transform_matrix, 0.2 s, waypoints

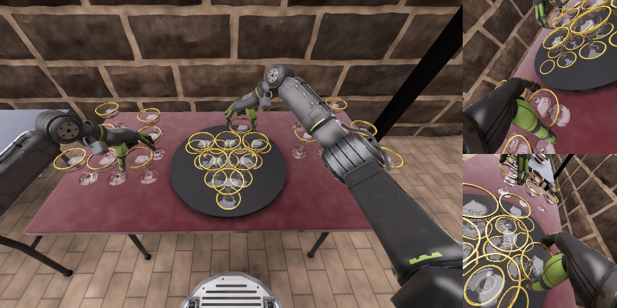R 635 -36 110, 0 0 -100, 33 95 0, 80, tips 15 0 124, 23 95 125, 6 94 125, -10 43 56, -22 42 51. L 492 311 94, 1 0 -100, -82 57 0, 96, tips 15 12 123, 24 -105 124, 6 -106 126, -10 -40 66, -21 -39 59. Base. Head 0 48. Camera 102 2 545, 67 0 -75, 0 -100 0
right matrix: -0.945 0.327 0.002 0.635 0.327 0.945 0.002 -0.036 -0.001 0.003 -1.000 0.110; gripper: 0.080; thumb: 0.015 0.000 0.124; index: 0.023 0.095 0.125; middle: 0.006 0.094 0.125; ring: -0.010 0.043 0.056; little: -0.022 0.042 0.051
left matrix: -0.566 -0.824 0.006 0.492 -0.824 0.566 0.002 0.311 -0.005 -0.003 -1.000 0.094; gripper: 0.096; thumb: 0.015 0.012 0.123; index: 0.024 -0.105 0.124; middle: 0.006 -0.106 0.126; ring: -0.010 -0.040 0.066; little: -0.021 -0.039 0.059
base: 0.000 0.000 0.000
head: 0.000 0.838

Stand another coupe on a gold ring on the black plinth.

right matrix: -0.945 0.327 0.002 0.635 0.327 0.945 0.003 -0.036 -0.001 0.003 -1.000 0.110; gripper: 0.065; thumb: 0.015 0.016 0.125; index: 0.022 0.085 0.126; middle: 0.006 0.087 0.125; little: -0.021 0.041 0.051
left matrix: -0.566 -0.825 0.006 0.492 -0.825 0.566 0.002 0.311 -0.005 -0.003 -1.000 0.092; index: 0.024 -0.105 0.125; ring: -0.010 -0.041 0.065; little: -0.022 -0.039 0.058
head: -0.001 0.841
